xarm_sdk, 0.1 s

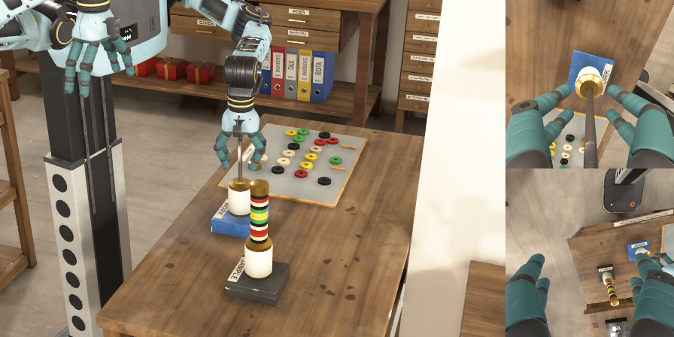R 343 -379 452, 0 0 -100, 0 100 0, 112, tips 19 -66 131, 19 66 131, -19 66 131, -19 -66 131. L 471 -80 177, -1 0 -100, -90 -44 1, 45, tips 19 30 131, 19 -31 131, -19 -30 131, -19 31 131. Base. Camera 1265 -1345 953, -45 76 -47, 85 52 1
right.set_servo_cartesian([343.4, -379.1, 451.8, 179.9, -0.1, -180.0])
right.set_gripper_position(850)
right.move_thumb(18.6, -65.9, 131.1)
right.move_index(18.6, 65.8, 131.2)
right.move_middle(-18.6, 65.8, 131.2)
right.move_ring(-18.6, -65.7, 131.2)
left.set_servo_cartesian([471.0, -80.4, 176.7, 179.5, 0.0, -63.9])
left.set_gripper_position(342)
left.move_thumb(18.9, 30.2, 130.8)
left.move_index(18.6, -30.9, 130.9)
left.move_middle(-18.6, -30.4, 131.2)
left.move_ring(-18.6, 30.6, 130.7)
base.move(0.0, 0.0, 0.0)

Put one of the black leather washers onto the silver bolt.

right.set_servo_cartesian([343.3, -378.9, 452.0, 180.0, -0.1, -180.0])
right.move_thumb(18.6, -65.8, 131.2)
right.move_index(18.6, 65.7, 131.2)
right.move_middle(-18.6, 65.7, 131.2)
left.set_servo_cartesian([460.6, -59.5, 199.0, 179.5, 0.0, -63.9])
left.set_gripper_position(270)
left.move_thumb(18.9, 25.2, 130.8)
left.move_index(18.6, -26.7, 130.9)
left.move_middle(-18.6, -26.2, 131.1)
left.move_ring(-18.6, 27.1, 130.7)
base.move(0.1, -0.1, 0.0)
